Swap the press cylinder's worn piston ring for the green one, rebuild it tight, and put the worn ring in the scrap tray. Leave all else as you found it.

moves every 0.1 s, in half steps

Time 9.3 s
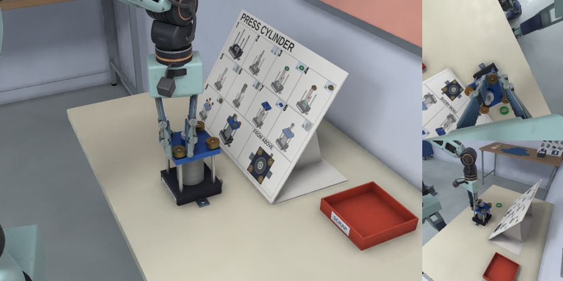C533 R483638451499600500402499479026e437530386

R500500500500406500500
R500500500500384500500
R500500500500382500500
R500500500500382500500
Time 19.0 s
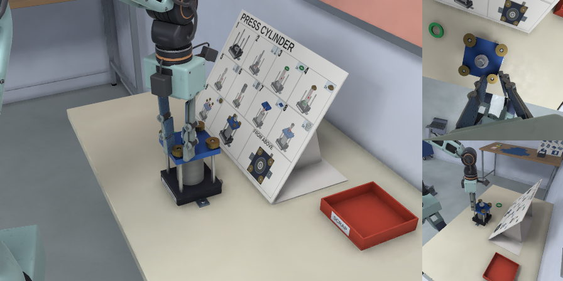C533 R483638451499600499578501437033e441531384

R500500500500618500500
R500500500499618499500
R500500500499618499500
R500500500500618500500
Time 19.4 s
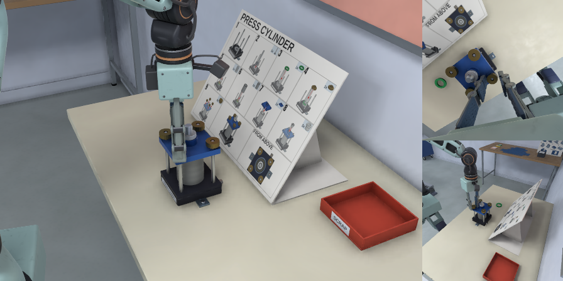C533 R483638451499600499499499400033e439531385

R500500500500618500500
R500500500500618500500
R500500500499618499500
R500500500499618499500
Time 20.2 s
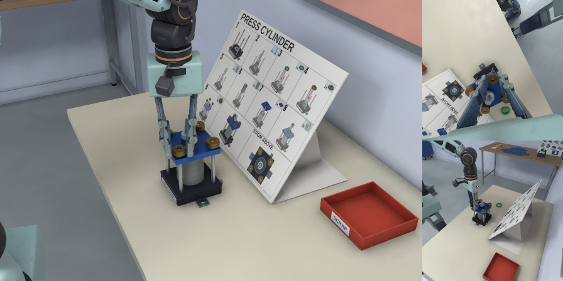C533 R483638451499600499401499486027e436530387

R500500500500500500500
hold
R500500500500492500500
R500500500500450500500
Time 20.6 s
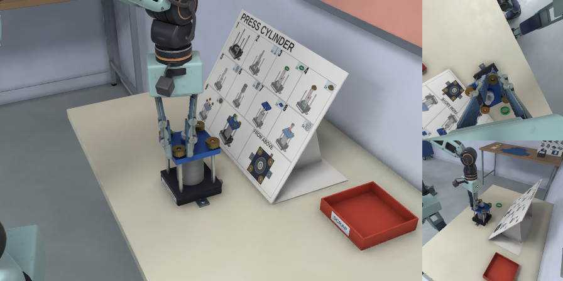C533 R483638451499600499401499484026e436530387

R500500500500406500500
R500500500500386500500
R500500500499382501500
R500500500499382501500
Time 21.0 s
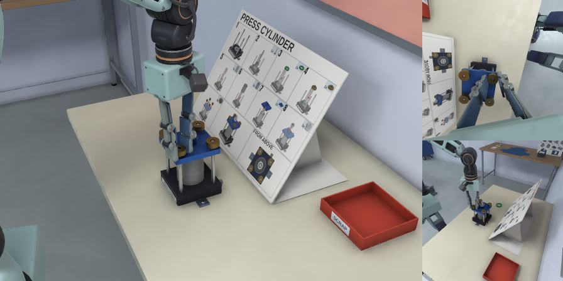C533 R483638451499600499442499419026e438530386

R500500500500382500500e514500491
R499500499499382501500
R499500499499380501500
R499500499499382501500
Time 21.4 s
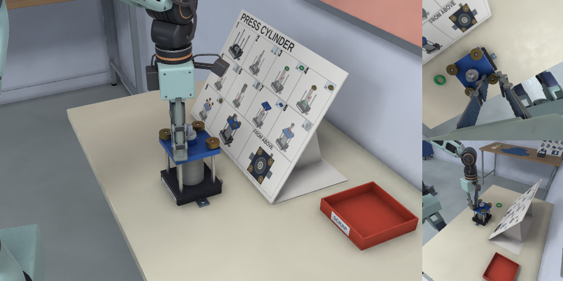C533 R483638451499600499528500404026e440530385

R499500499499382501500
R500500497499382501500
R500500497499382501500
R500500497499382501500
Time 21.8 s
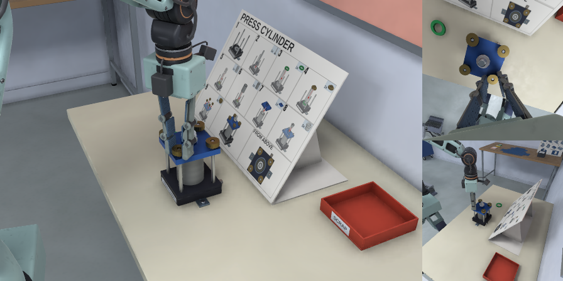C533 R483638451499600500592501461026e442531383

R500500497499382501500
R500500497499382501500
R500500497499382501500e520506485
R500500497499382501500
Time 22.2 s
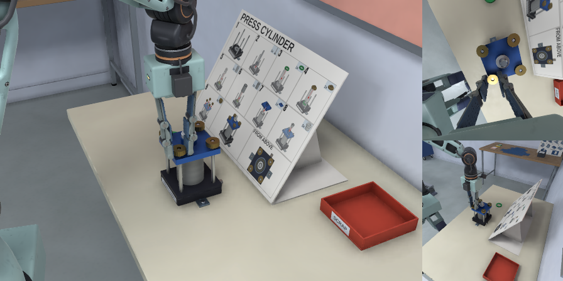C533 R483638451499600500588501548026e445532381

R501500496499384501500
R501500496499382501500
R503500497499382501500
R501500499499382501500
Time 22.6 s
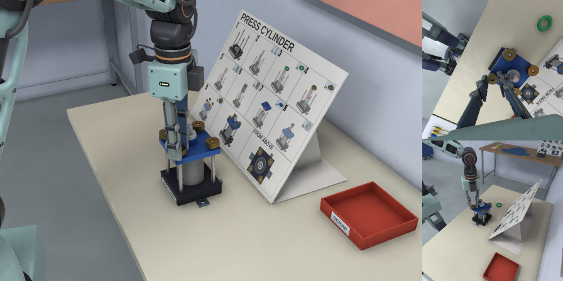C533 R483638451499600500528500596026e449533378

R501500499499392501510
R501500499500432500508
R500500500500476500500
hold
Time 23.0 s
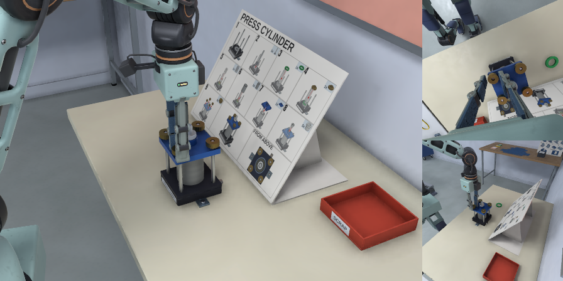C533 R483637451499600500466500594034e452534376

R500500500499508501500
R500500500500550500500
R500500500500594500500
R499500499500614500500
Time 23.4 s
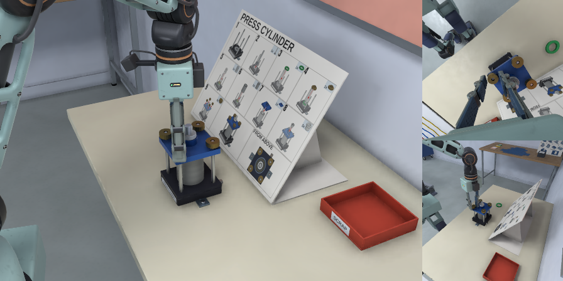C533 R483638451499600499502501600034e450533378

R500500500500618500500
R500498500499616499500
R501498501499618499500
R501500501500618500500
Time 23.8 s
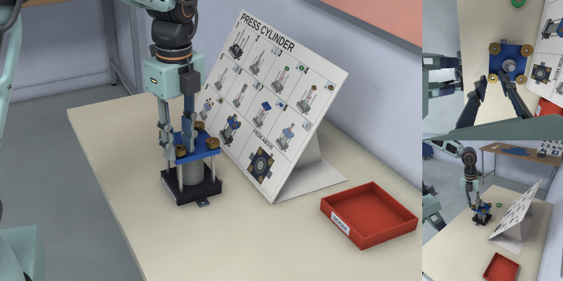C533 R483638451499600499579501561034e445532381

R500500500500618500500
R499500499499618499500
R500500500499618499500
R500500500500616500500
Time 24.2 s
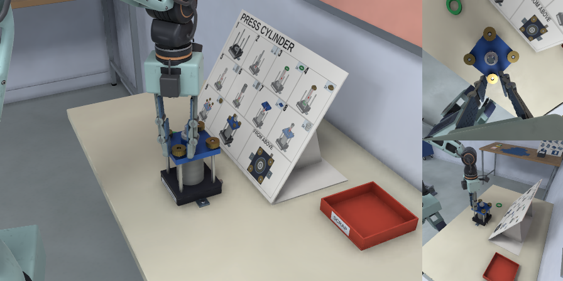C533 R483638451499600499597501476034e442531383

R500500500500616500500
R500500500500618500500
R500500500499618499500
R500500500499616499500
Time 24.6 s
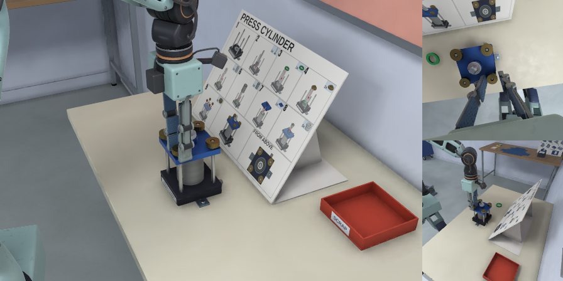C533 R483638451499600499543499410034e440531385

R500500500500618500500
R500500500501618499500
R500500500501618499500
R499500501500618500500
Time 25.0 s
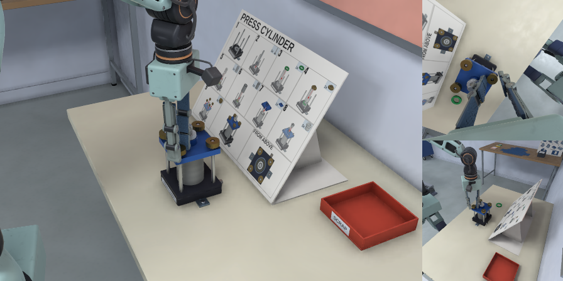C533 R483638451499600499456499410034e438530386

R500500500500618500500
R500500500499618499500
R500500500499608499500
R501500501500566500500
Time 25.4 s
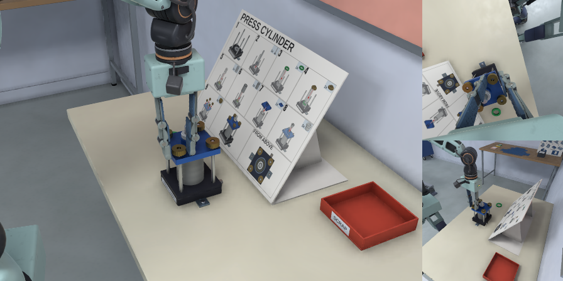C533 R483638451499600499406499467034e437530387

R500500500500524500500
hold
hold
R500500500500498500466
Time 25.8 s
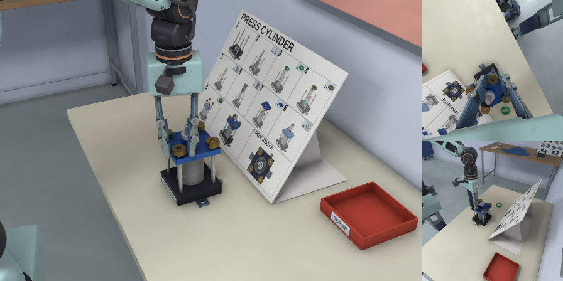C533 R483638451499600499401499486034e436530387

hold
hold
hold
hold
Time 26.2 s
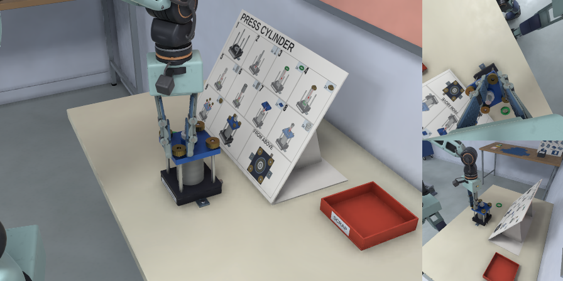C533 R483638451499600499401499485027e436530387

hold
R500500500500492500500
R500500500500452500500
R500500500501406501500
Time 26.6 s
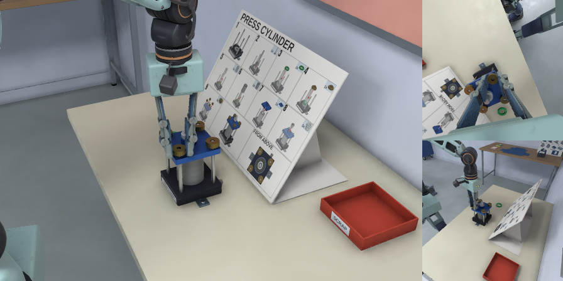C533 R483638451499600499404499471026e437530387

R500500500501384501500
R500500500500384500500
R500500500500384500500e514500491
R499500499500382503500
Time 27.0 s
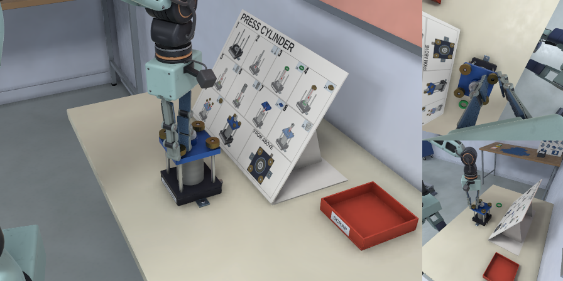C533 R483638451499600499461499408026e438530386

R499500499500380503500
R499500499500382500500
R499500499500382500500
R499500499499384501500
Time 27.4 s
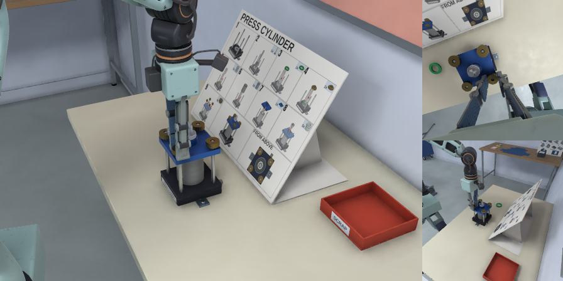C533 R483638451499600500548500412026e440530384

R500500497499382501500
R500500497499382501500
R500500497499384501500
R500500497499382501500
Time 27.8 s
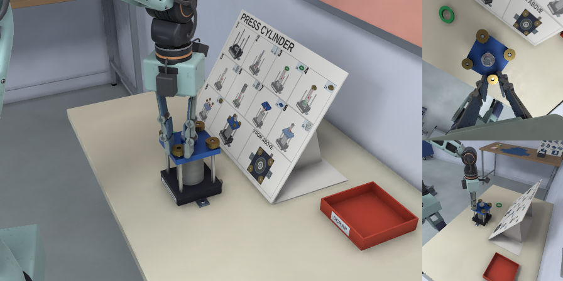C533 R483637451499600499598501482026e442531383

R500500497500382500500
R501500496499380501500e518504487
R501500496499382501500
R501500496499382501500
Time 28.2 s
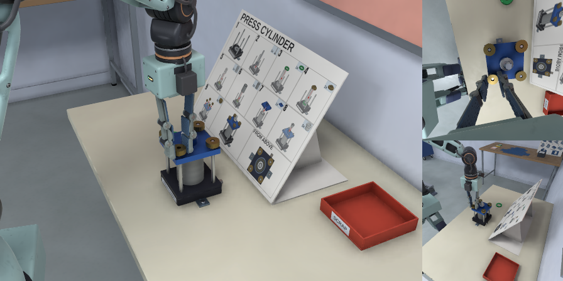C533 R483637451499600500575501566026e445532381

R501500496499384501500
R503500497499382501500
R503500497499382501500e531510482
R503500497499392501500
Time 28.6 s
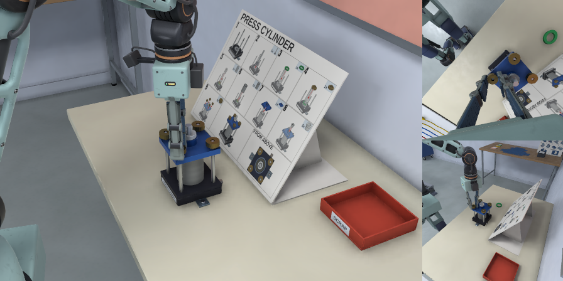C533 R483637451499600500496500600026e450533378

R501496499500432500500
R501492499500476500500
R501494499500496500500
hold
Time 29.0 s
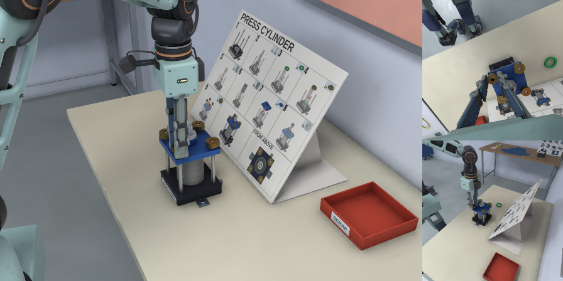C533 R483636451499600499466500594026e452534376

hold
R501482499500506500500
R501464501500514500500
R497446511500520500500
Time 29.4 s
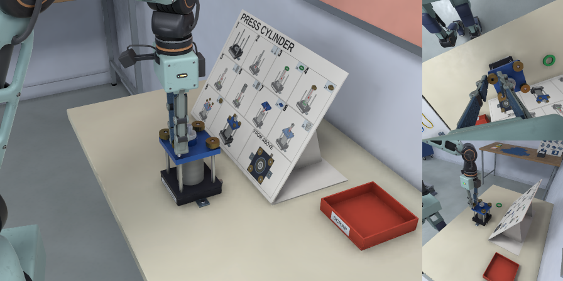C533 R483632451499600500470500595026e450533376

R492438528500524500500
R487444554500526500500
R483462578500526500500
R479492594500528500500
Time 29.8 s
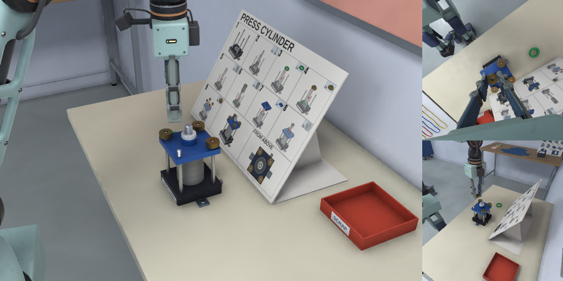C533 R481621462499600500489500599026e451534381

R475520598500528500500
R476546591500526500500
R480568581503526500500
R484584563504526499500
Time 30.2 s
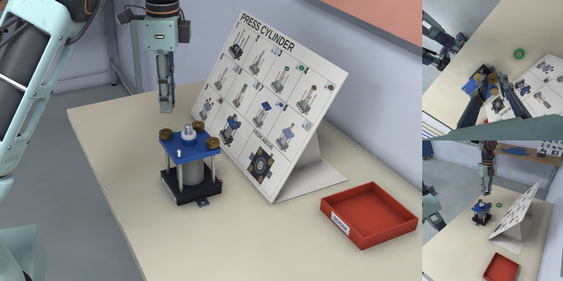C533 R475630482498600499510502600026e460542398

R488592547504526499500
R492600534503526500500
R493602524503528500500
R496594513501528499500
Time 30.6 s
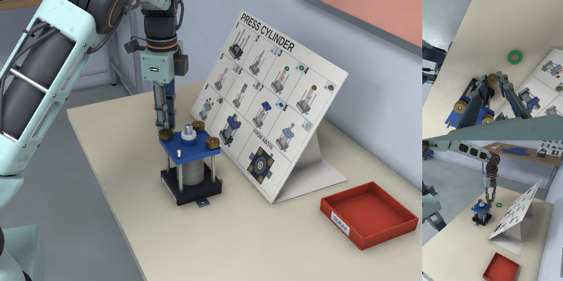C533 R473648489498600499527501596026e464550408

R497580506501526499500
R501558501503526500500
R501540499501524501500
R500522500500514500500
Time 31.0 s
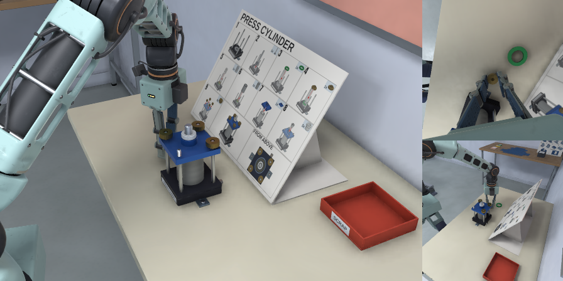C533 R473665491498600500548501588026e465554413

R500516500500506500500
hold
hold
hold
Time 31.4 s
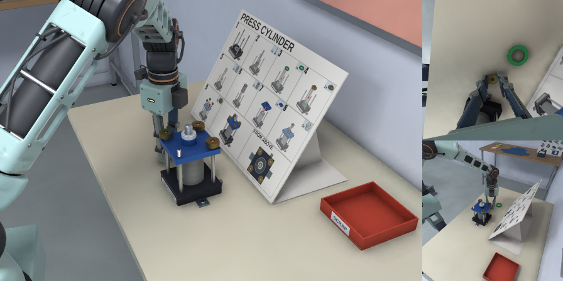C533 R473667491498600500550501586026e466555413

R500502500500500500511
hold
hold
hold
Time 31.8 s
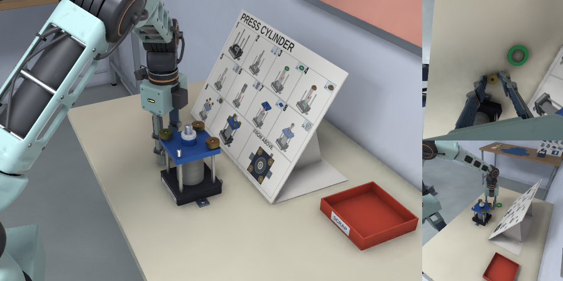C533 R473667491498600500550501586037e466555413

R499496499500504500500
R500484500500520500500
R500468500500542500500
R500454500500570500500
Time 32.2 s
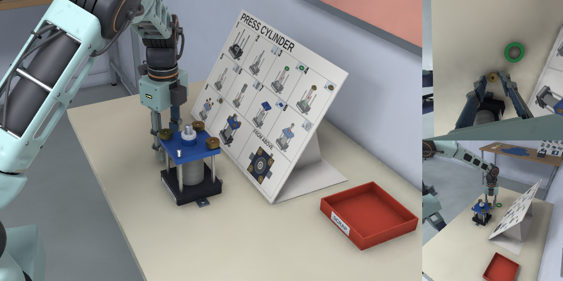C533 R473663490498600500564501577037e463552413

R500448500500590500500
R504444499500598500500
R504446499499598501500
R506446497499598501500
